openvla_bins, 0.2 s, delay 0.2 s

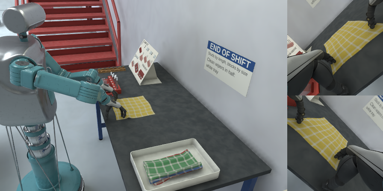R -182 133 1425, -7 88 47, 94 -10 32, 86, tips 15 -2 124, 21 96 126, 4 102 124. L -251 34 1599, -6 88 47, -94 11 -32, 87, tips 15 3 124, 21 -96 125, 4 -103 125. Base. Camera 834, 2 -87 -49

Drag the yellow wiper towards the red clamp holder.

117 130 125 128 128 128 217 128 128 128 128 128 128 128 126 128 118 129 125 128 128 128 222 128 128 128 128 128 128 128 130 128 128 128 128
